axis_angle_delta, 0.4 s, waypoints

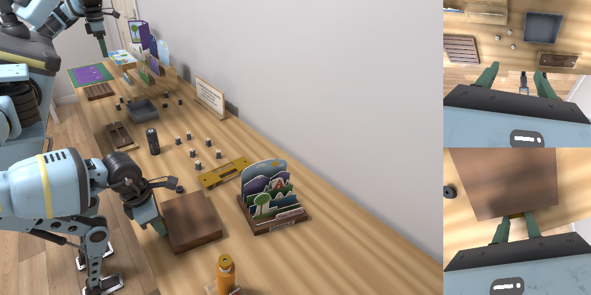R 285 -575 36, 24 -4 -97, -16 -99 0, 32. L 382 200 283, 0 0 -100, -16 -99 0, 74. Base. Camera 203 -1046 605, 41 70 -59, 85 -53 -4

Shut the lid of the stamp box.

right position: -0.1 0.0 0.0; rotation: 0.17 0.97 0.19 0.1; gripper: 5.0
left position: 0.0 0.0 0.0
base: 0.0 0.0 0.0
